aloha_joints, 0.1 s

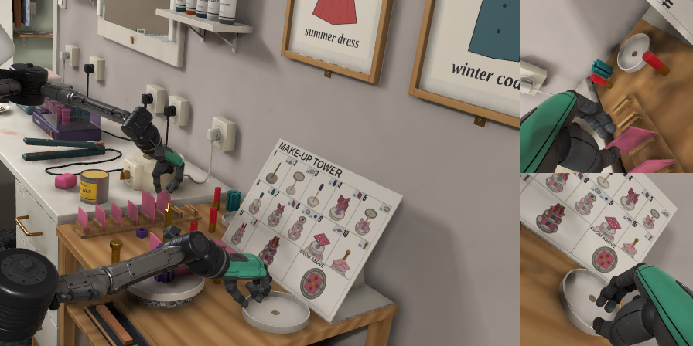R joints 60 62 -59 101 -144 35 -139, 646 -254 796, 34 7 -94, 92 20 35, 13, tips 15 33 125, 23 61 125, 7 61 126, -10 40 66, -22 39 59. L joints 100 53 -94 102 47 -80 64, 604 261 834, -5 24 -97, -97 -22 0, 17, tips 15 -31 125, 23 -63 126, 6 -63 126, -10 -41 66, -22 -39 59. Torso joints 166. Base. Camera 171 -1254 1432, 40 86 -32, 92 -38 11
[1.739, 0.918, -1.635, 1.781, 0.821, -1.388, 1.112, 0.18, 0.015, -0.031, 0.125, 0.023, -0.063, 0.126, 0.006, -0.063, 0.126, -0.010, -0.041, 0.066, -0.022, -0.039, 0.059, 1.049, 1.078, -1.032, 1.762, -2.514, 0.612, -2.423, 0.13, 0.015, 0.033, 0.125, 0.023, 0.061, 0.125, 0.007, 0.061, 0.126, -0.010, 0.040, 0.066, -0.022, 0.039, 0.059, 0.166, 0.000, 0.000, 0.000]

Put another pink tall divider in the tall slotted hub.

[1.728, 0.911, -1.665, 1.770, 0.803, -1.359, 1.134, 0.18, 0.015, -0.031, 0.125, 0.023, -0.063, 0.126, 0.006, -0.063, 0.126, -0.010, -0.041, 0.066, -0.021, -0.039, 0.059, 1.048, 1.077, -1.033, 1.760, -2.515, 0.610, -2.423, 0.14, 0.015, 0.033, 0.125, 0.024, 0.061, 0.126, 0.007, 0.061, 0.126, -0.010, 0.040, 0.066, -0.021, 0.040, 0.059, 0.167, 0.000, 0.000, 0.000]
